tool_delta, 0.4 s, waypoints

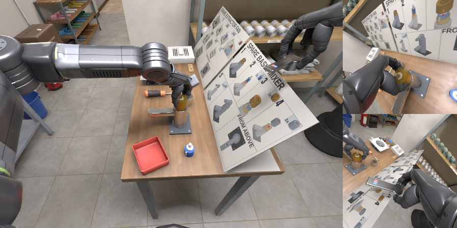R 304 214 377, 0 100 0, -28 0 96, 27, tips 15 25 124, 24 69 126, 6 64 125, -10 43 56, -22 42 51. L 31 406 439, 0 100 0, -58 0 -82, 40, tips 15 -19 124, 24 -74 125, 6 -75 125, -10 -41 57, -22 -41 52. Base. Head 13 46. Camera 547, -1 74 67, 100 1 0

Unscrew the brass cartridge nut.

R500500500500500500485t505537485i496472489m500490495r500500500l500500500 L499500500500500400485t503468490i498518495m500517495r499499499l500500500 B500500500
